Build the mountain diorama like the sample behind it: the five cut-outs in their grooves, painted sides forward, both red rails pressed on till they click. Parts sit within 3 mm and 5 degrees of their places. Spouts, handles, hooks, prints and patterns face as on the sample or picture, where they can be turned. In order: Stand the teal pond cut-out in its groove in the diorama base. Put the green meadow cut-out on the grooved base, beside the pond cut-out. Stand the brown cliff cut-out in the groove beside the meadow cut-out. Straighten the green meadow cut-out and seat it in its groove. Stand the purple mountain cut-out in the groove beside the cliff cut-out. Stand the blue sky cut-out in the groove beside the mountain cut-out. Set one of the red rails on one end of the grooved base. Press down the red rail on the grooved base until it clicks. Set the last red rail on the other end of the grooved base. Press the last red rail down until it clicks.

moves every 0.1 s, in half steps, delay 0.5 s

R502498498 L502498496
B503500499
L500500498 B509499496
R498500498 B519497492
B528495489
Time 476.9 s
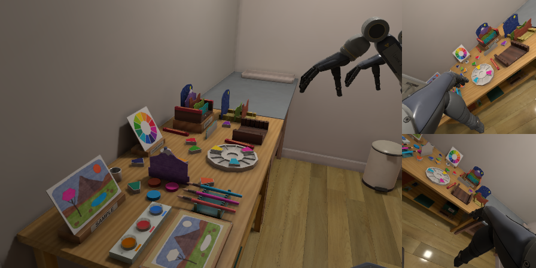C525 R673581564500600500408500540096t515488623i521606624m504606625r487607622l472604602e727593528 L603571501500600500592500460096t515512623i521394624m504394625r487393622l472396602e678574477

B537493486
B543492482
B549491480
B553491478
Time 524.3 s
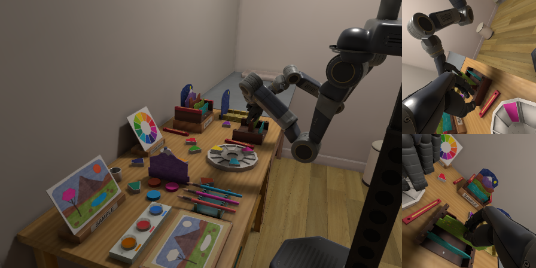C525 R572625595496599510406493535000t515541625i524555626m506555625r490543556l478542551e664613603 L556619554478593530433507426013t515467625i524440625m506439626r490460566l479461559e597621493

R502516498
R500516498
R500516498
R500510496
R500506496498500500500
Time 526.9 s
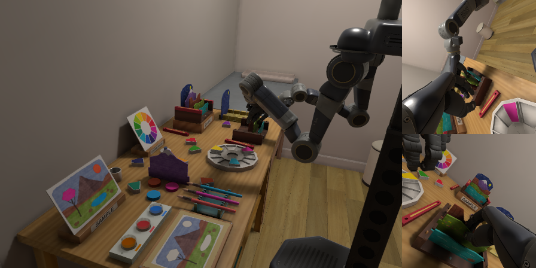C525 R572637595468594512412466533000t515541625i524555626m507555626r490543556l478542551e687620584 L556619554478593530433508426013t515467625i524440625m506439626r490460566l479461559e597621493

R500500498502498502500t500499500i500501500m500501500
R500498498t500497500i500502500m500502500
Rt500496499i500503499m500504499
Rt500493499i500506499m500506499r500499502l500499501
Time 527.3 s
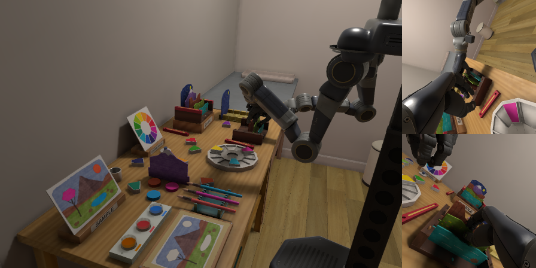C525 R573640595455587517418451531000t515541625i524556626m507556626r490543556l478542551e695616590 L557619554478593530433507426013t515467625i524440625m506439626r490460566l479461559e597621493

Rt500493499i500504499m500507499r500498504l501498503
Rt500496500i499502500r500497505l501498506
Rm500507501r500499506l501498504
Rt501499501l500500502
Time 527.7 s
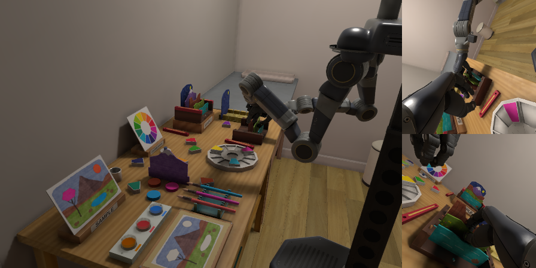C525 R573640595454587517418451530004t515538625i524558626m507557626r490543556l478542551e696616590 L556620554478593530433507426013t515467625i524440625m506439626r490460566l479461559e597621493

Ri500499500m499507502r500500502l500500502
Rt501499501m499507503r500500502l500500502
Rr500500502
Rm500505503r500500502l500500502
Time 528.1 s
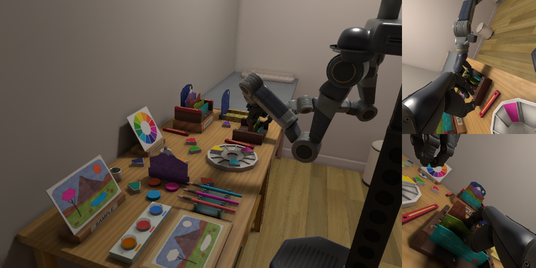C525 R573640595453587517419450530012t514534624i524562625m506560623r490540561l479539556e696616590 L557619554478593530433507426013t515467625i524440625m506439626r490460566l479461559e597621493

Rt500499500r500500502
R500498500m501504502 L496500496500498500500t500506500i500494500m501495499
R500486502l501500501e494496517 L485498486
R503468506m501503501e495490534 L469496473500496500500t500505500
R508446517 L446496456500492500500m500498500
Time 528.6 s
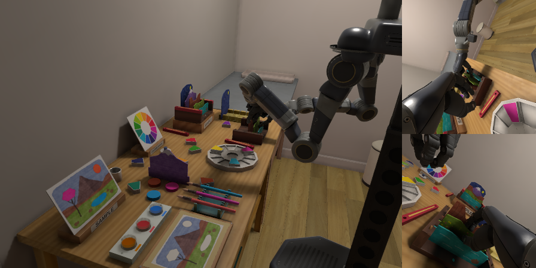C525 R573640595453587518419450530014t515533625i524561625m505563625r490541565l478539558e696616590 L557619554478593530433507426013t515467625i524440625m506439626r490460566l479461559e597620493

R518440538t500501500m500496499 L431494445500490500500
R530452563m500495499 L424492436500490502500
R536468580 L420492433500490502500e451486491
R539478588m500498499 L418494433498490500500e444484474
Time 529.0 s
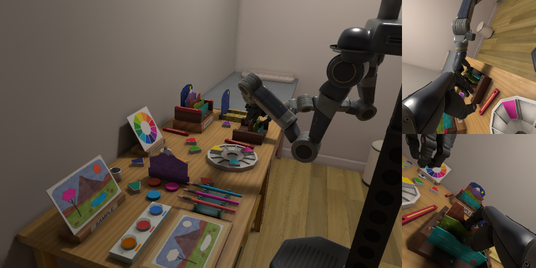C525 R573637595454587517418450530016t515532625i524561625m506566627r490541566l479539560e695615593 L553619551477593529434507425023t515472625i524434625m507434625r490460566l479461559e596620493

R541484591 L418494433498490500500e441480466
R541488589 L416492433500488502500e445478466
R539488588 L418492433500488502500e447476470
R539488590500502500500 L418492433500488500500e448472460
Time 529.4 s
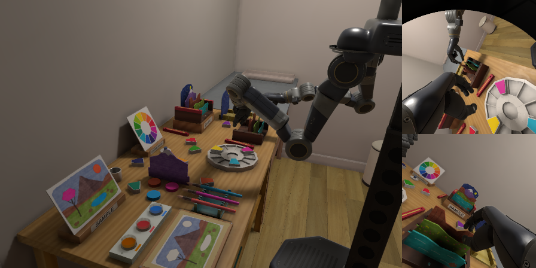C525 R578626608454587517418451530013t515533625i524561625m507562626r490541566l479539560e701607604 L536618538475593528440507420024t515473625i524434625m506434625r490460566l479461559e588618493

R539488588 L418492435500490500500e447468444
R541486589 L418492433500490502500e450464437
R540486584 L419494431500488502500e453460449
R536488578 L418492433500488502500
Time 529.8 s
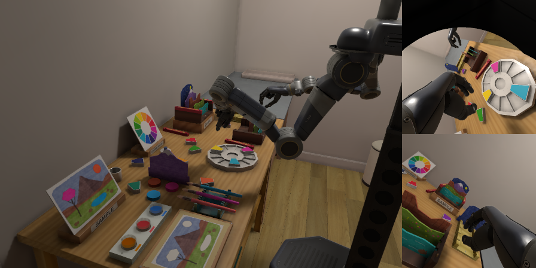C525 R587623628454587517418451530013t515533625i524561625m507561625r490541566l479539560e711591615 L518617524473593525447507416024t515473625i524434625m506434625r490460566l479461559e575613486

R529492565 L420492435500490502500
R519494546 L418492435500490502500
R512496523 L420496435500488500500
R507498509 L428502438500488500500
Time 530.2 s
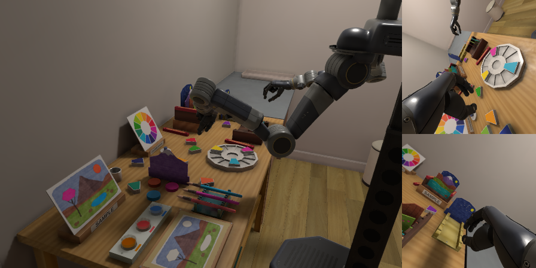C525 R595621647454587517418451530013t515533625i524561625m507561625r490541566l479539560e717573623 L500615510471593523454507412024t515473625i524434625m506434625r490460566l479461559e564605474

L445510452500492502500
L470520475
L491522491500498502500
L500514500
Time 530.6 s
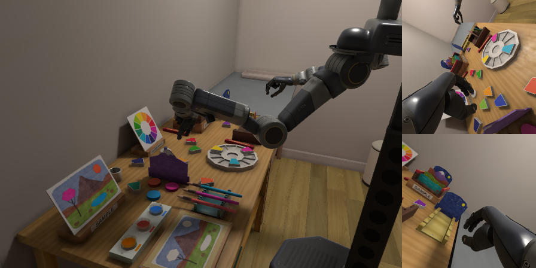C525 R600619658454587517419451530013t515533625i524561625m507561625r490541566l479539560e717562626 L481614496469593521461507408024t515473625i524434625m506434625r490460566l479461559e553593468

L502506500
hold
hold
hold
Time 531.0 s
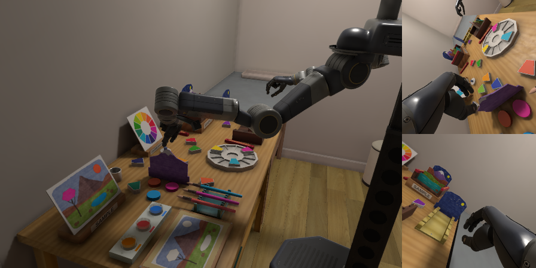C525 R600619658454587518418451530013t515533625i524561625m507561625r490541566l479539560e717562626 L473618489468593520464507407024t515473625i524434625m506434625r490460566l479461559e549586466

hold
hold
L504498502
hold
hold
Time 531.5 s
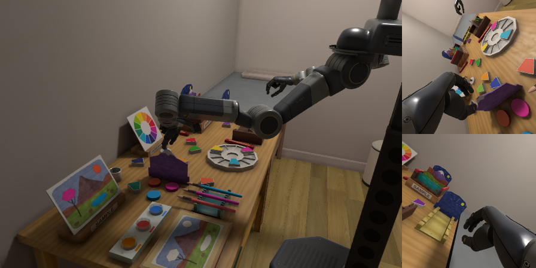C525 R600619658454587518418451530013t515533625i524561625m507561625r490541566l479539560e717562626 L473619489467593519464507407024t515473625i524434625m506434625r490460566l479461559e550587466

hold
L504510500
L504522502t500495500i500504500m500504500
L504534502i500505500
L502538500m500504500
L502532498t500495499m500501500
